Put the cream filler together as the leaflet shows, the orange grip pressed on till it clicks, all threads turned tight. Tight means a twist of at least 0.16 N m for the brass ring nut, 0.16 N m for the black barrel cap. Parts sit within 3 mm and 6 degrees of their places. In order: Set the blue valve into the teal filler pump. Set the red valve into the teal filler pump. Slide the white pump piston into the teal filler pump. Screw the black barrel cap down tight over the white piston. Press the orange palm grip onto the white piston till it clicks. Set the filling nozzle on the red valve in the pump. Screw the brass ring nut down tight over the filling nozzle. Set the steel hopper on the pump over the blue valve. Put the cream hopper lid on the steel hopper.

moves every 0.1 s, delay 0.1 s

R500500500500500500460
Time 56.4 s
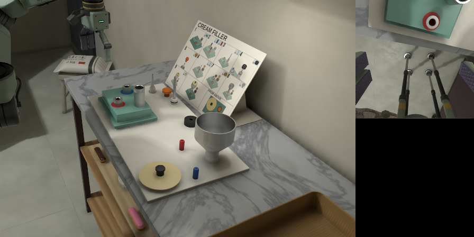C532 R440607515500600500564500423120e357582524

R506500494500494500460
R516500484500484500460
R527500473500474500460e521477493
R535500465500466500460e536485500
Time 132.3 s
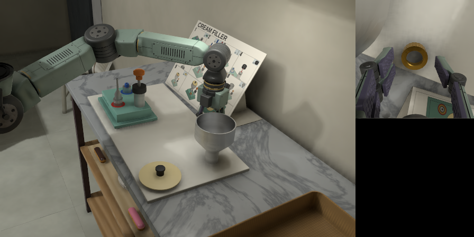C532 R533656483500600500422500562060e446596508

hold
hold
hold
R500500500500500500476
hold
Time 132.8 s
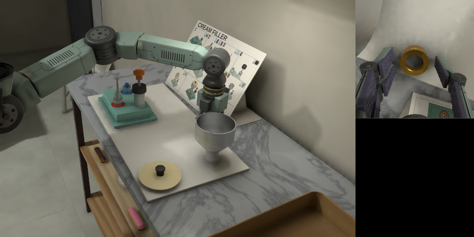C532 R533658483500600500422500562060e446597508

hold
hold
hold
hold
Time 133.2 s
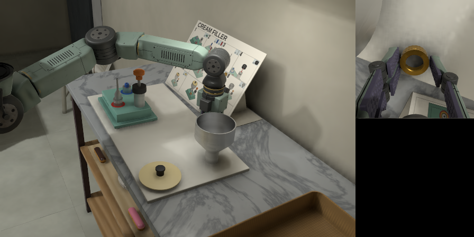C532 R533658484500600500422500562041e446597508

hold
R500500500500500500495
R500493500500497500500
R499480500500492500500
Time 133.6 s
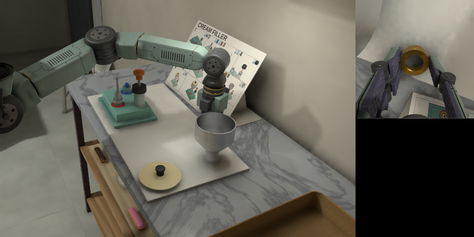C532 R533658484500600500421500562040e446596508

R495465500500486500500
R489455499500481500500
R480452499500478500500e483478505
R471456499500478500500e478484512
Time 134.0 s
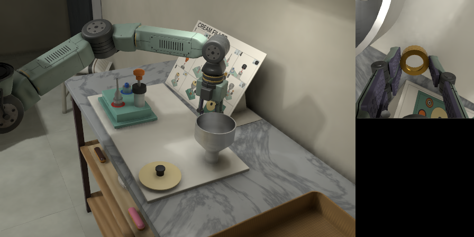C532 R530642483500600500410500543040e442587508

R463462500499478500500e472484516
R458468500499478501500e469489519
R453472500499478501500e466491520
R450478501499478501500e466498522
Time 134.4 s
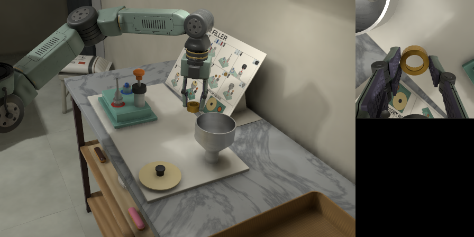C532 R514627483501600500401501512040e429582515

R448483503500478501500e462497521
R448486505500478501500
R448489507499478502500
R446491510499477501500
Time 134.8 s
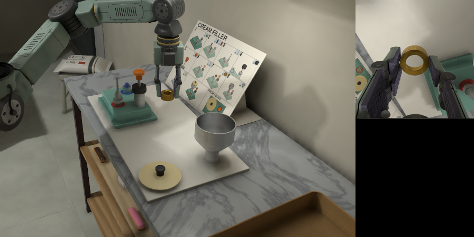C532 R493620484501600500402501480040e410579523

R447493514499478501500
R448495517499478501500
R452496523499478501500e447499505
R456498530500478501500e448503503
